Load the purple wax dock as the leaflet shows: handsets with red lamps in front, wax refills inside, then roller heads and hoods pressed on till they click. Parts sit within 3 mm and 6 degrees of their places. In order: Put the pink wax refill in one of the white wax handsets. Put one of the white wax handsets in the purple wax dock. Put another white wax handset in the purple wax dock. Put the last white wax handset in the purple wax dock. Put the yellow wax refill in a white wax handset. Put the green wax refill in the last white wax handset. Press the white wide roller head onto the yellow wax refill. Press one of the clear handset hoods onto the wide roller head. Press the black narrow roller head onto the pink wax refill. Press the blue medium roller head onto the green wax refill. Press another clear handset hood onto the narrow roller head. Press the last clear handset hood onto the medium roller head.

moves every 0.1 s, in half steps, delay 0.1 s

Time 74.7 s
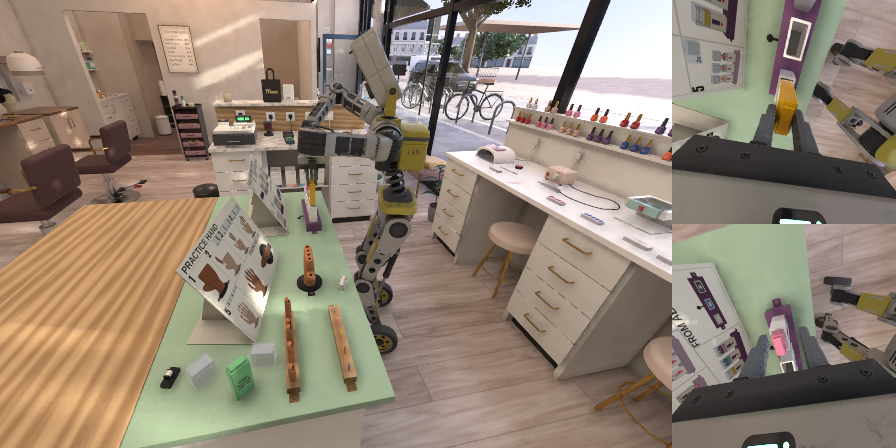C530 R473628595500600500598500519042e505541650 L479624538499600500598501519023e485558467

L500512500
L500514500
hold
L500502500
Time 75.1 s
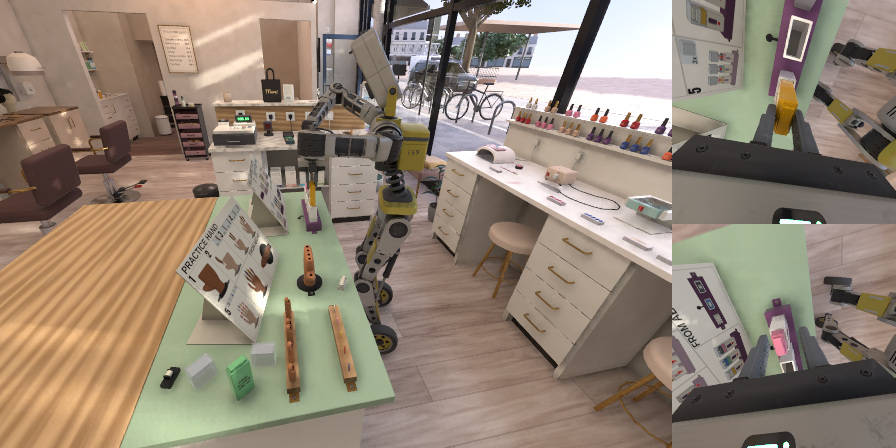C530 R473628595500600500598500519042e505541650 L479627538499600500598501519023e485560467

hold
hold
L500514500
L500530500
L500548500
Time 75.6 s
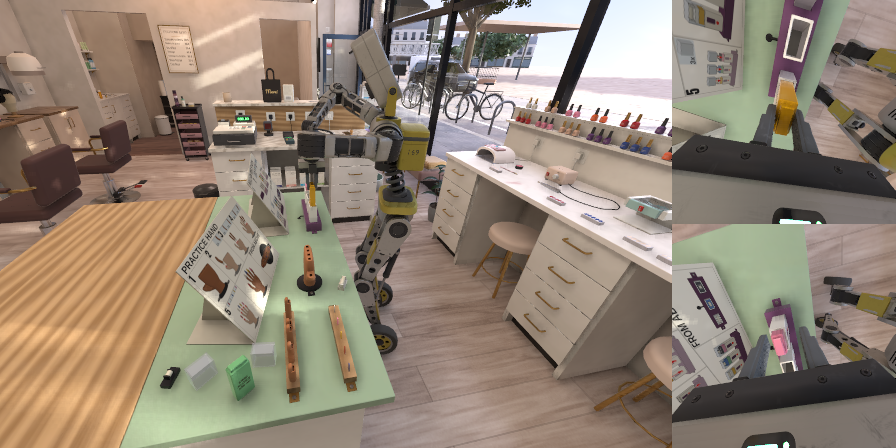C530 R473628595500600500598500519042e505541650 L479630538499600500598501519023e485562467

L500556500
L502558499
L500552500e495522510
L500538500
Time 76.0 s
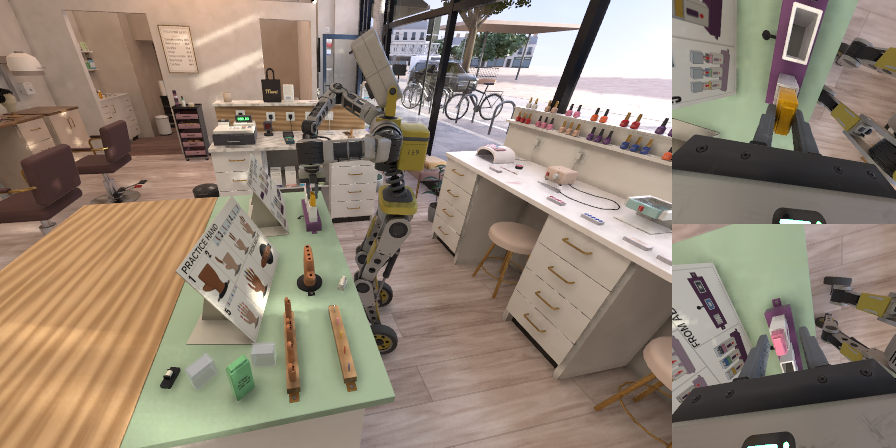C530 R473628595500600500598500519042e505541650 L479641538499600500598501519023e484567468

L500524500
L500514500
L500508500
L500504500
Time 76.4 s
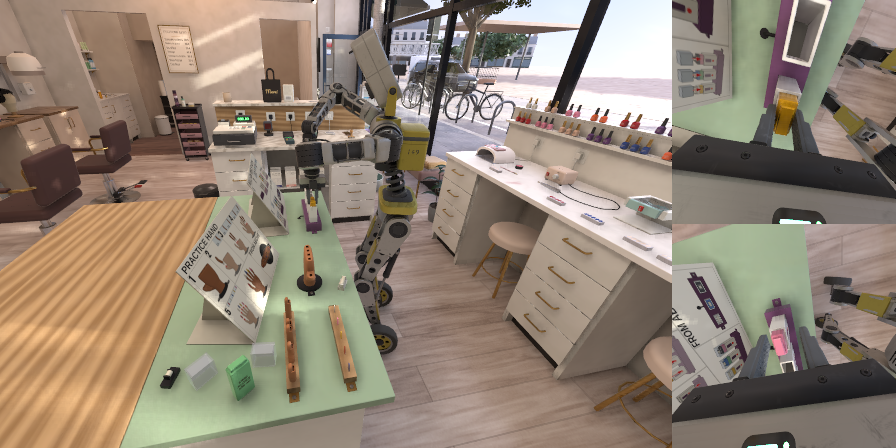C530 R473628595500600500598500519042e505541650 L479646538499600500598501519023e483569469

hold
hold
L500504500500500500519
hold
hold
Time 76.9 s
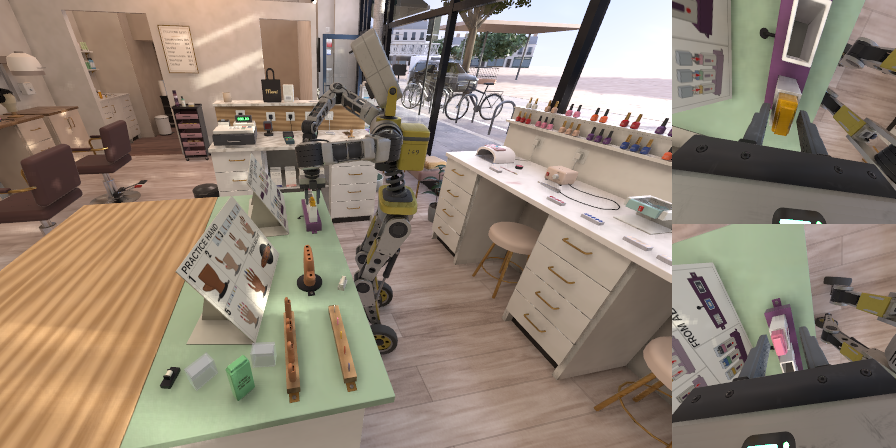C530 R473628595500600500598500519042e505541650 L479646538499600500598501519042e483569469

hold
L500490500
L500474500
L499454498
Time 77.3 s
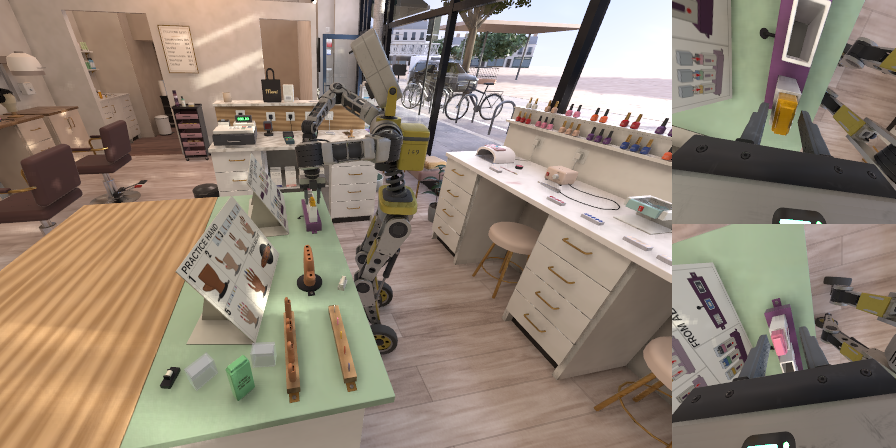C530 R473628595500600500598500519042e505541650 L479644538499600500598501519042e483568469

L500436494
L499440477
L494464454
L493486447
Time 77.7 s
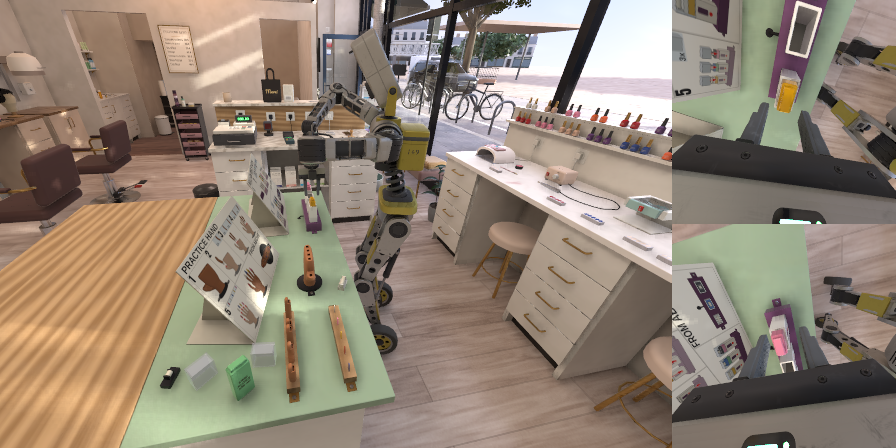C530 R473628595500600500598500519042e505541650 L478633535499600500598501519042e485564466

L494498454
L499500472e517494474
L499500487
hold
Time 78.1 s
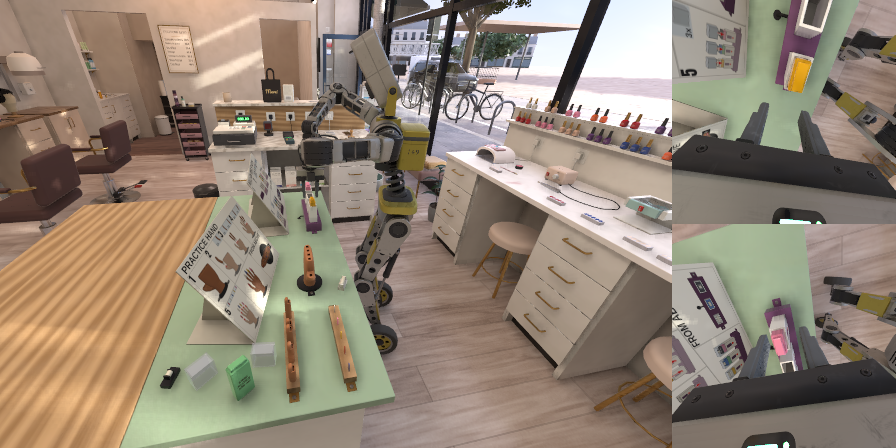C530 R473628595500600500598500519042e505541650 L478632526499600500598501519042e491563457

hold
B499500502
B496500509
B491500518
B486500528
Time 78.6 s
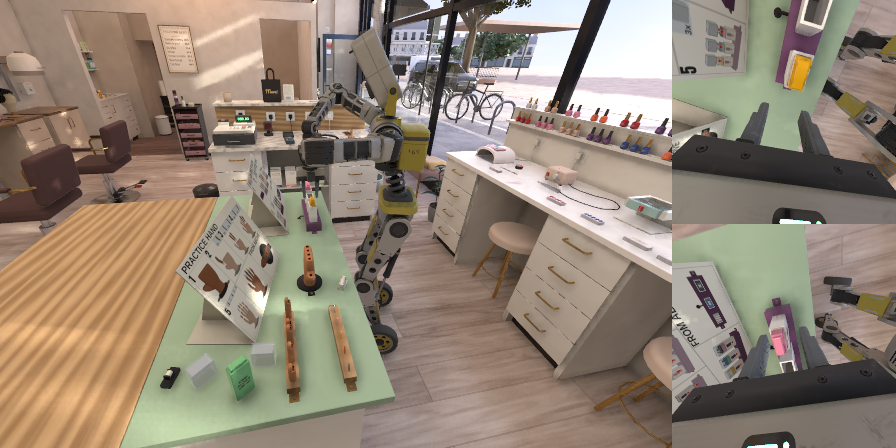C530 R473628593500600500598500521042e505541648 L479632525499600500598501521042e495563455

L502500499 B482499537
L502500499 B478499545
R499500498 B474499553
B471499561
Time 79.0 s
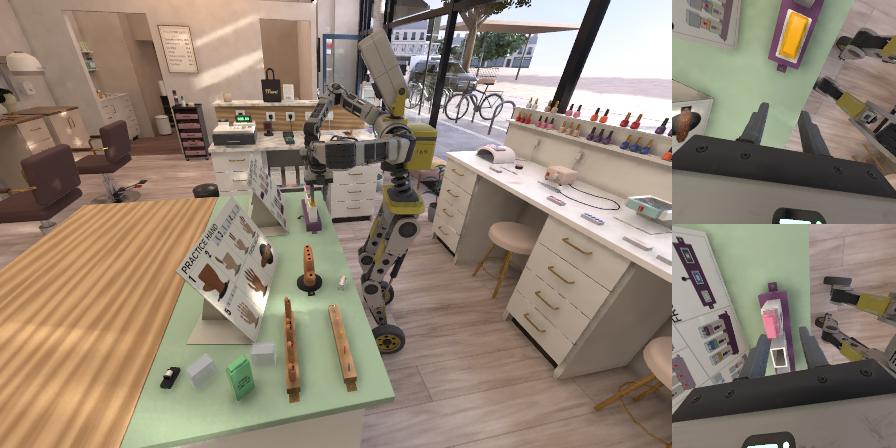C530 R477628581500600500595500532042e502541639 L491632514499600500595501532042e518563446

B468498567
L502500499 B466497572
B463497576
B462497580
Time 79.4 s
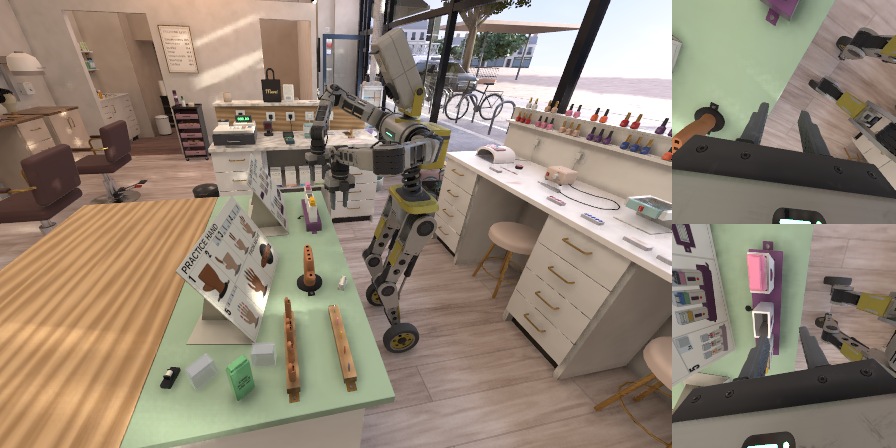C530 R486628564500600501588500548042e500541627 L512632501499600500588501548042e546563439

R502500499 B461497582
B461497583
B460497582
B461497581
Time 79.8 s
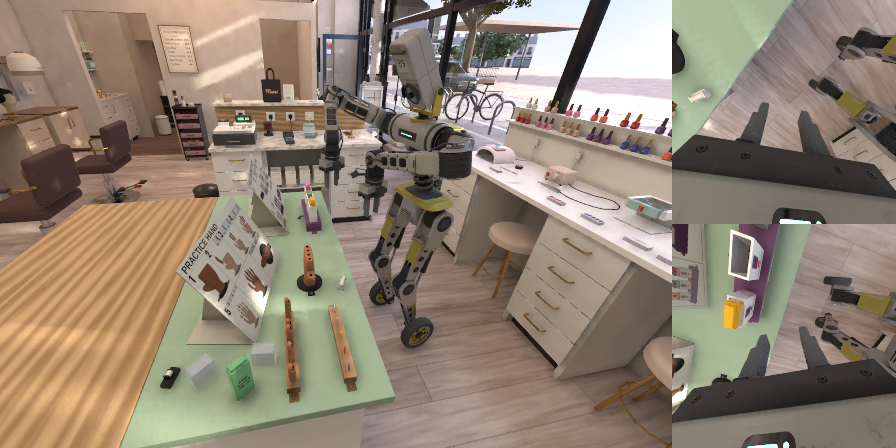C530 R503628544500600501573500568042e502541609 L543632489499600500573501568042e591563437

B462497578
B464498575
B467498570
B469498565
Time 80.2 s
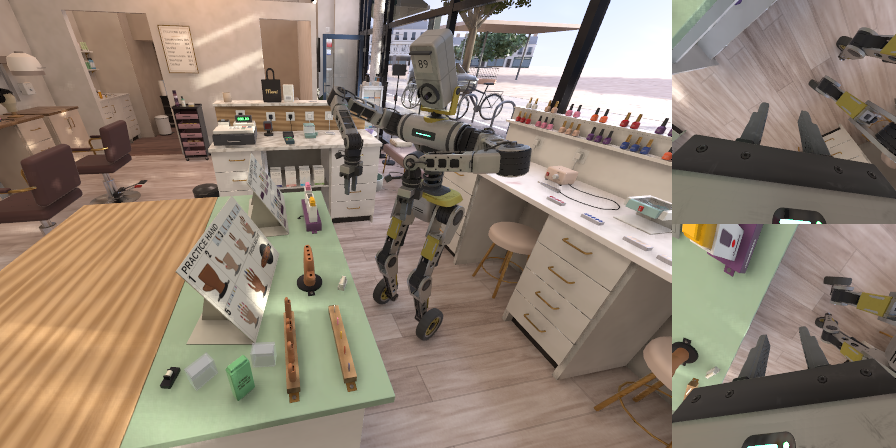C530 R524628529500600501556500583042e507541592 L576632485500600499555501583042e635563446

R498500501 B472498558
R498500501499500498500 B476499550
R498500501 B480499542
L497500500502500499500 B484500534
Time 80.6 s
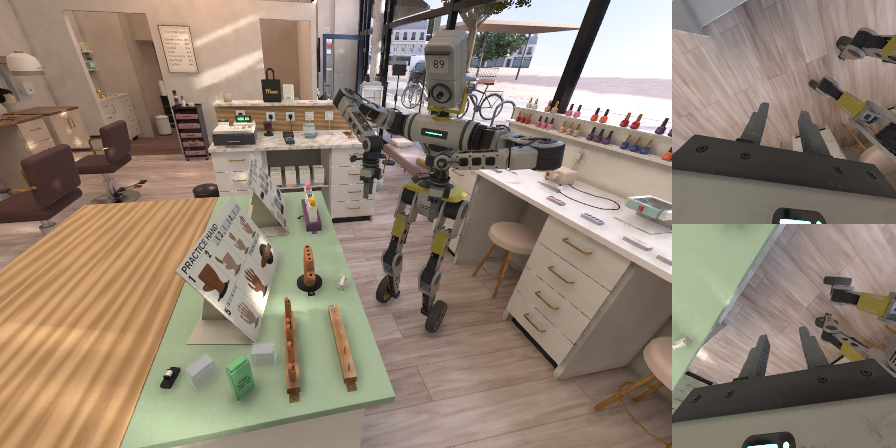C530 R543628521500600500539500592042e515541579 L602632488500600499539501592042e670563461

B488500525
B493500515
R498500501 L497502500 B498500507
B506500507
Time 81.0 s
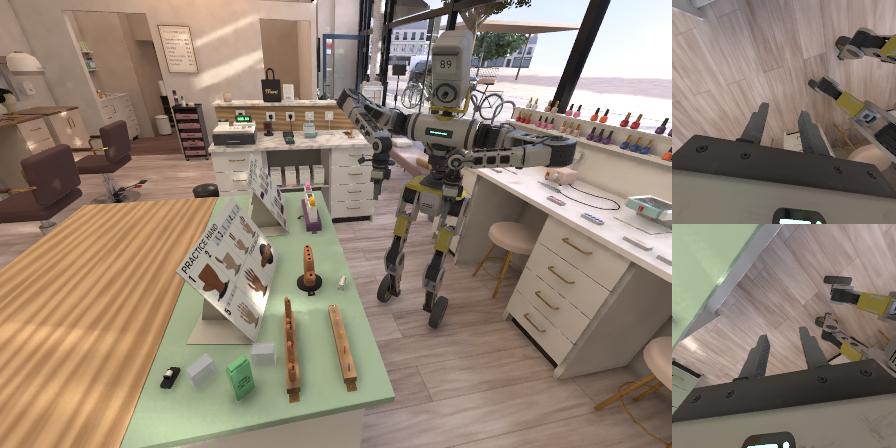C530 R549628520500600500533500594042e517541576 L611632490500600500533500595042e677563466

L499500498 B516500517
B528501530
R499502496 B538502542
L500502497 B547502552
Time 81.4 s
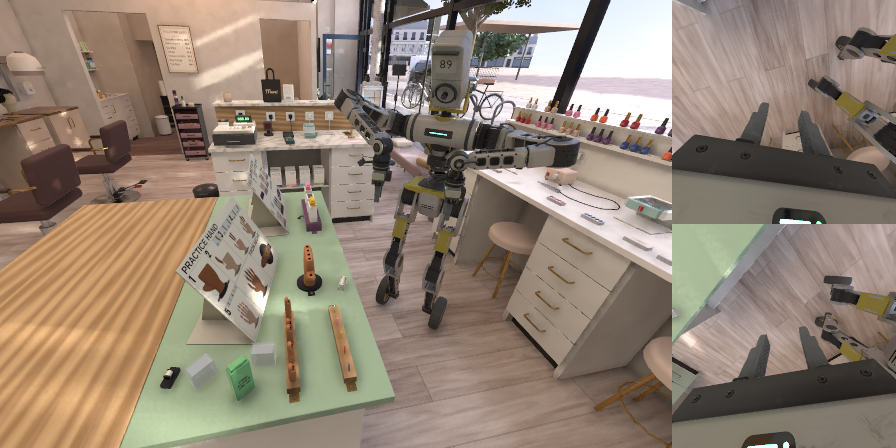C530 R549628508500600500527500596042e512541558 L612632482500600500526500596042e681563462

R500502497 B554503561
B560504567
R502500496 B564504572
B567504575
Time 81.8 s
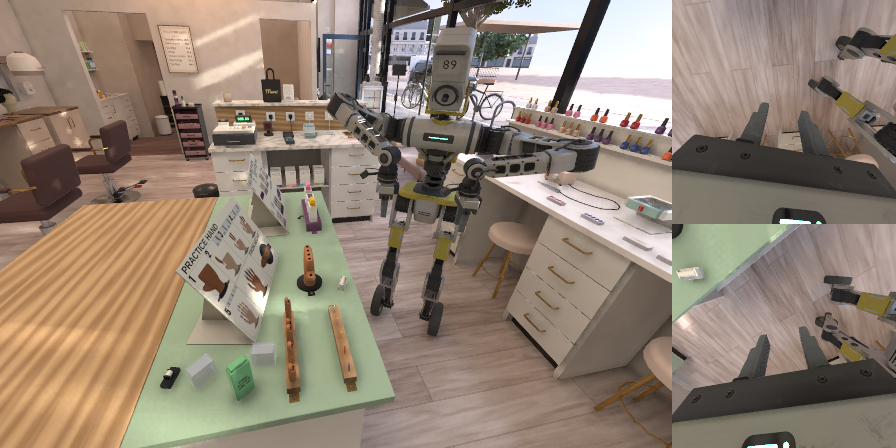C530 R552628473500600500508500600042e507541513 L619632459500600500508500600042e691563452

L503500500 B568505576
B567505575
B564505572
L500500500 B560504567
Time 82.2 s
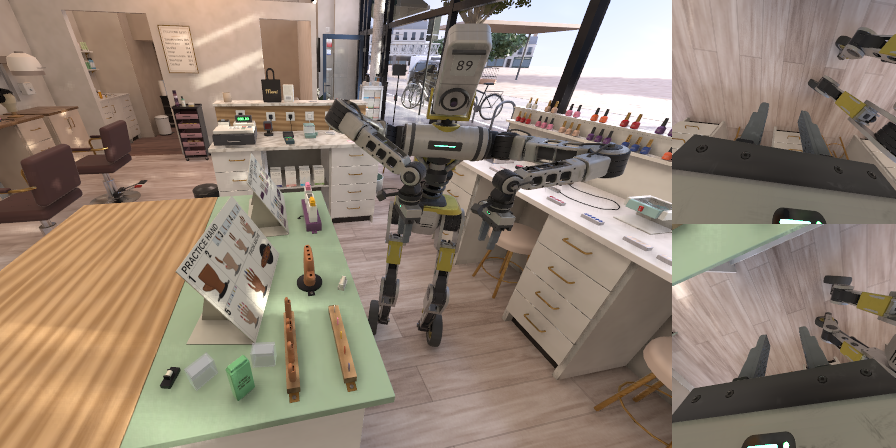C530 R564628432500600500486500599042e511541462 L633632434500600500486500599042e705563443

R500500503 B553503560
B545502551
B536501541
B527501530
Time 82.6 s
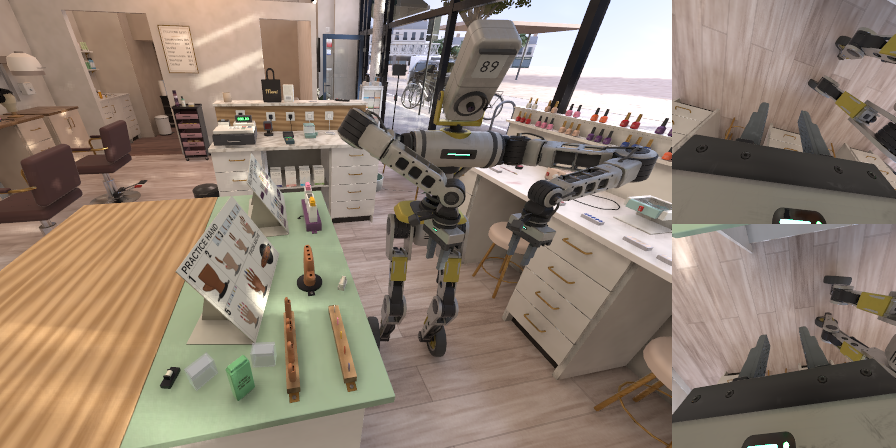C530 R578628407500600501471500596042e519541434 L645633419500600500470500596042e713563440

L498498501 B516500518
R498498501
R497498503 L497498503
hold
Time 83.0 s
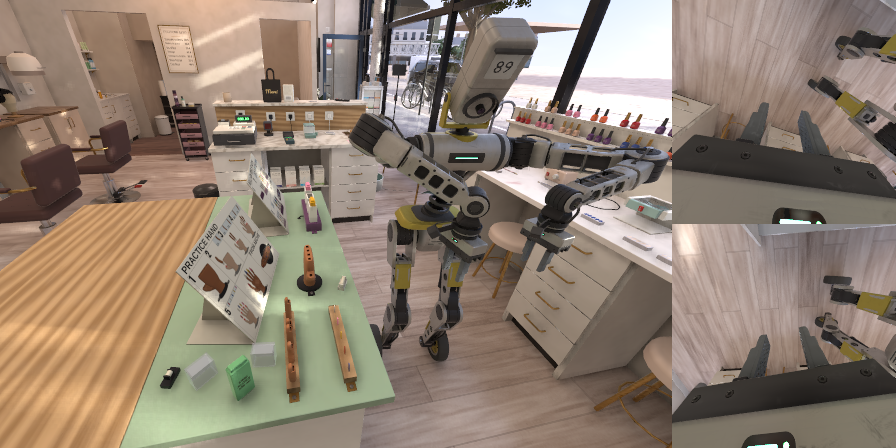C530 R585628397500600501465500594042e524541420 L651633413500600500465500594042e717563438

hold
hold
hold
L500500500
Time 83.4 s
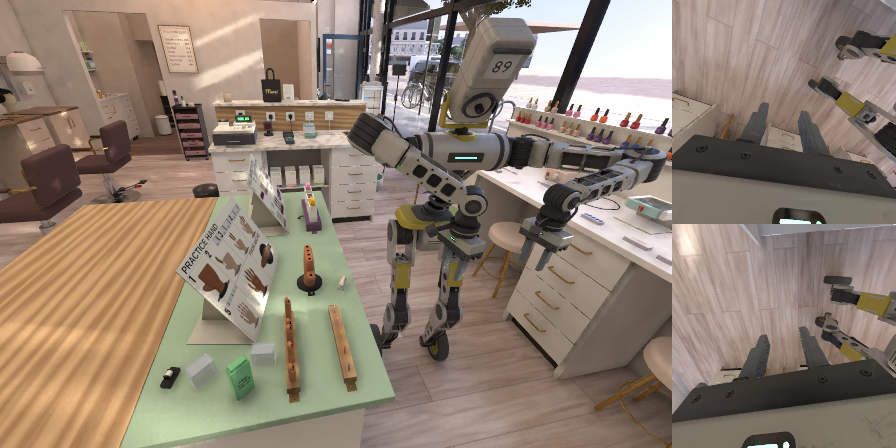C530 R584628398500600500465500594042e523541421 L650632414500600500465500594042e717563438

hold
R500500500
hold
B501500498
B508500491
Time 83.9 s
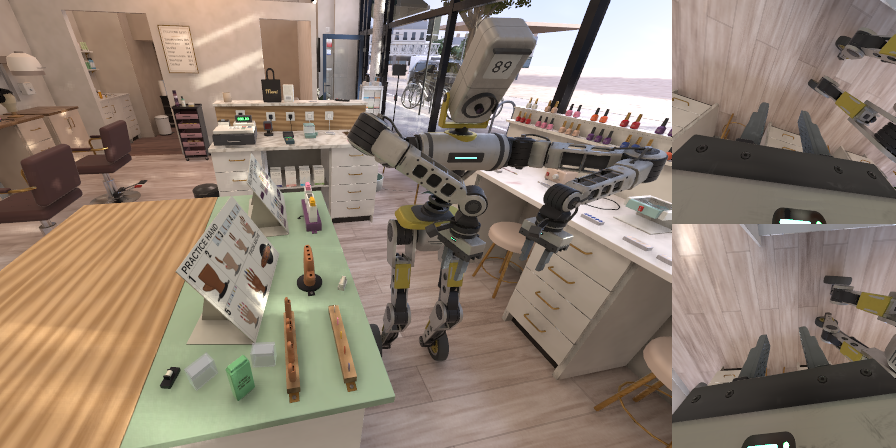C530 R584628398500600500465500594042e523541421 L650632414500600500465500594042e717563438

B519500478
B532499464
L498502494 B544498452
R497502497 B553497442
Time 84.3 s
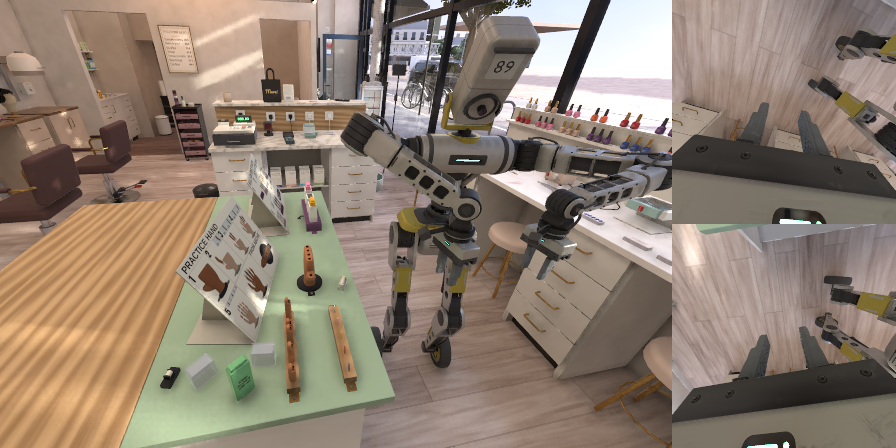C530 R576628390500600500472500596042e519541419 L644632401500600500472500596042e713563425

B559497434
R497502500 B563496428
B565495425
B565495426
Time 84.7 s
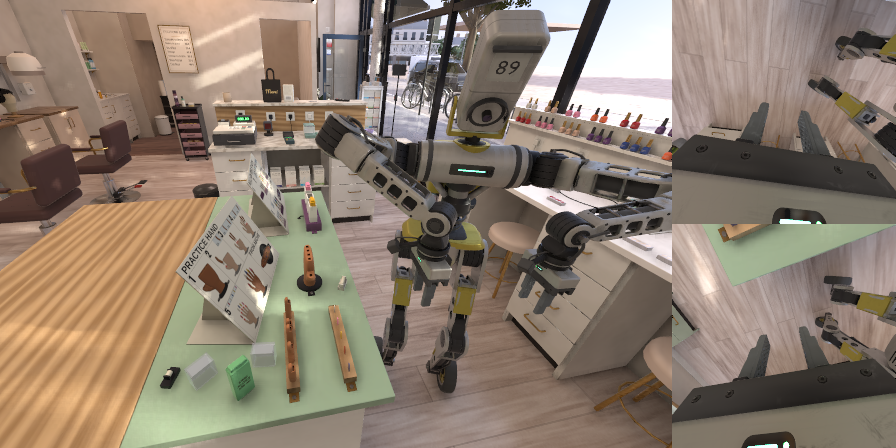C530 R554628373500600500492500600042e504541413 L623632370500600500492500600042e696563381

B562496430
B557497436
R501498502 B549497444
B540498455
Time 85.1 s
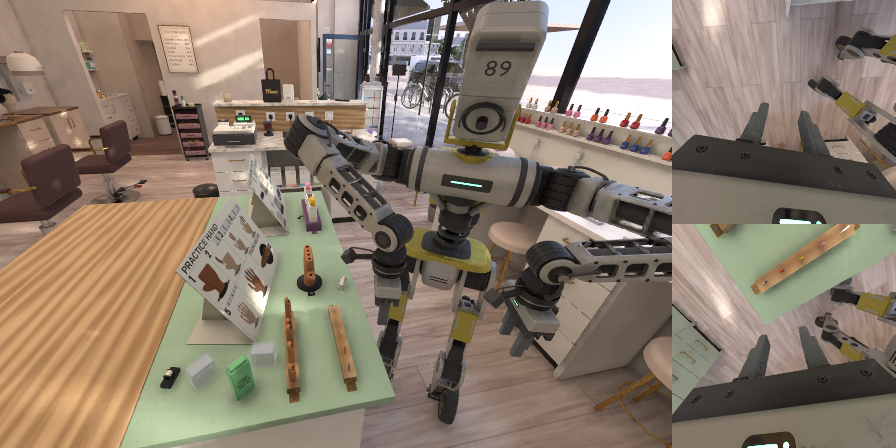C530 R528628360500600500513500599042e487541410 L595633344500600500512500599042e668563339

B529499467
R503498500 B516500481
hold
R504498502 L504498505
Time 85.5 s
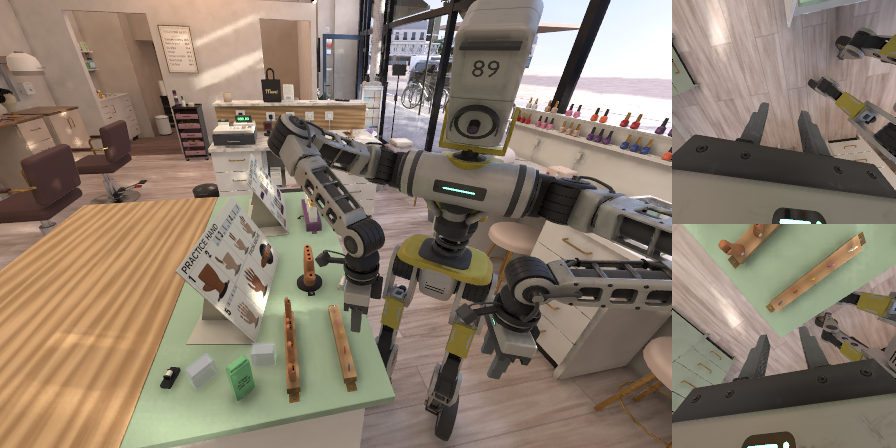C530 R517628357501600500521500598042e479541409 L582633334500600500521500598042e651563320

hold
hold
hold
hold
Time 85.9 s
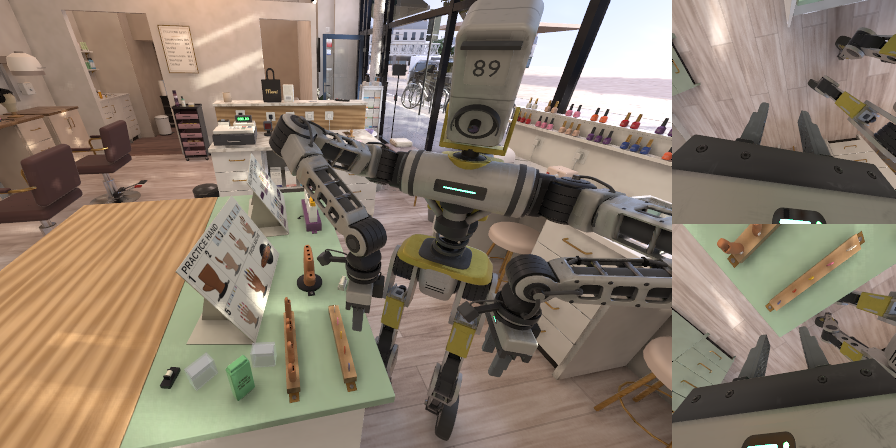C530 R518628357500600500521500598042e479541409 L583632335500600500521500598042e652563320

hold
R487500498500494500500
R472500495500488500506
R448500490500478500500
R426502485500466500500
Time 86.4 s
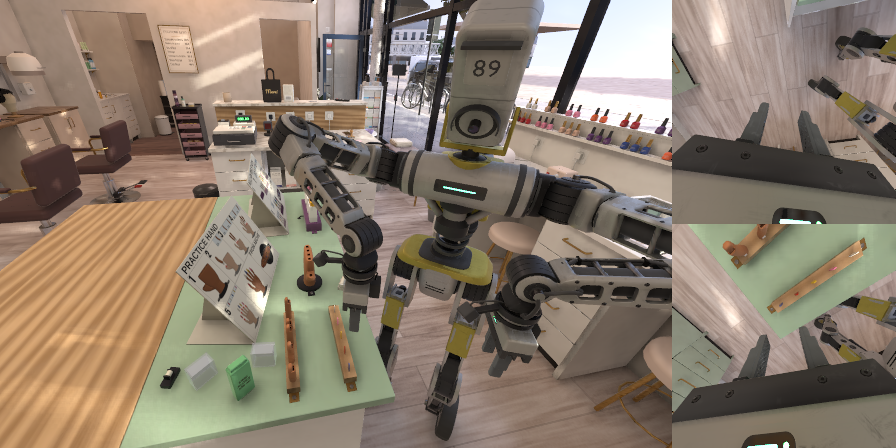C530 R514628356500600500514500599048e477543411 L583632335500600500521500598042e652563320

R399504479500456500500
R381508477500448500500
R373518476500442500500
R371526478498440501500e487534506
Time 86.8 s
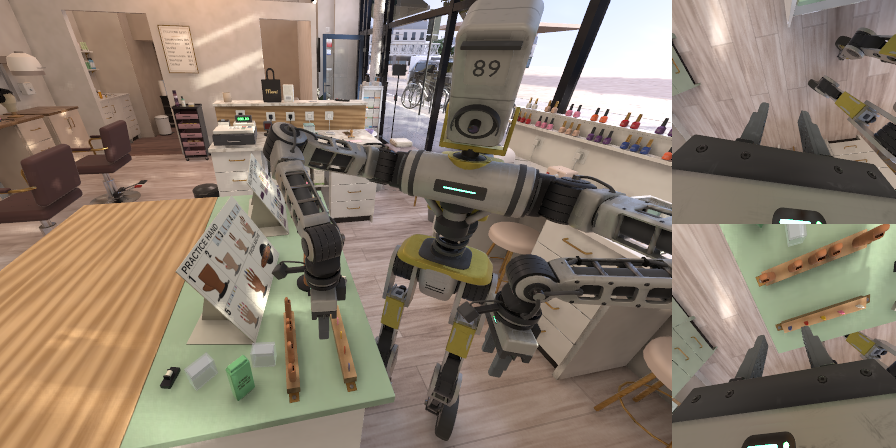C530 R491629352501600500481500598048e471550417 L582632335500600500521500598042e652563320

R371534478500442503500
R374538475500442503500
R385540476498448501500
R402540480498456501500
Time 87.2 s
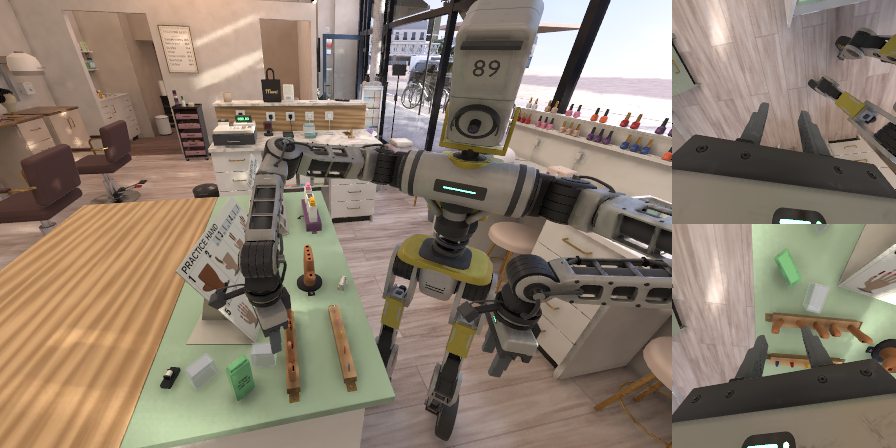C530 R467636347500600500446500584048e471557415 L583632335500600500521500598042e652563320

R429534485498466501500
R455526489498476501500
R478518493
R493512495500496503500
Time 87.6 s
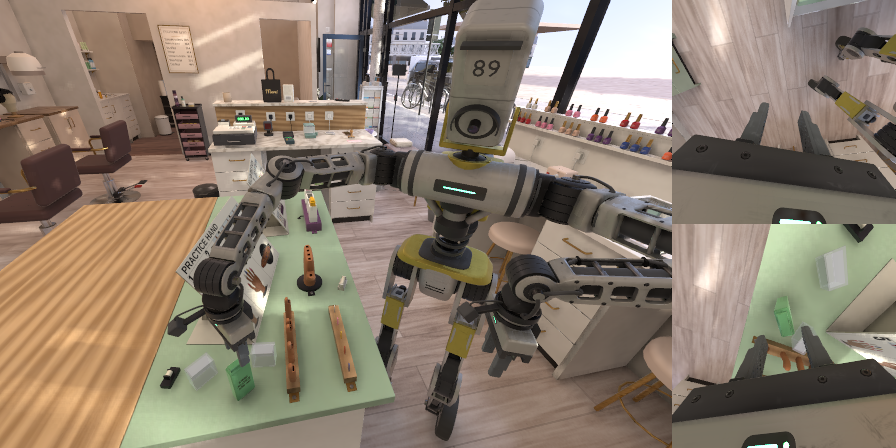C530 R451643345501600500427500568048e472566410 L582632335500600500521500598042e652563320

hold
hold
hold
hold
